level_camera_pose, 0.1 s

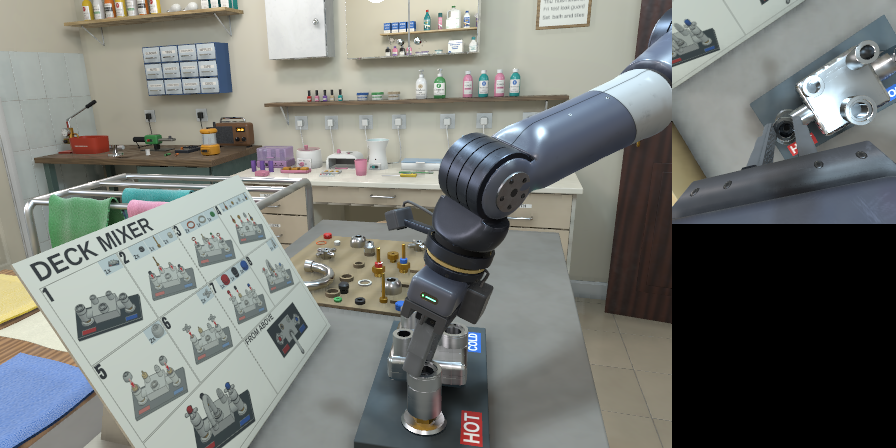R 84 313 512, -25 96 15, 52 0 86, 28. Base. Camera 416, -1 28 96, 100 4 0
R521578378475596515552500586028 B500500500

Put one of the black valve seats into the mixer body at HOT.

R521577378475596515552500586034
